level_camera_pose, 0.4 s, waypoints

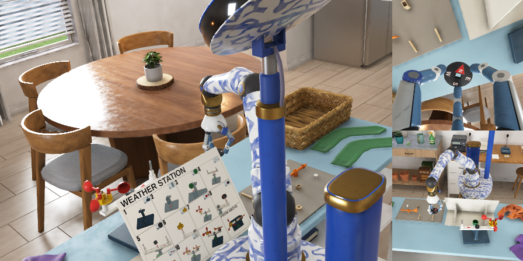R -8 852 1583, 0 100 -1, -99 0 13, 53, tips 0 -33 146, 31 18 147, -30 18 146. Base. Camera 1048, -4 43 90, 100 10 0
R498713646500600499401500513053t500500500i500500500m500500500 B500500500

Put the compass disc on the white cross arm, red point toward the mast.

R470706647500600500411500546039t500505499i494495498m507497498
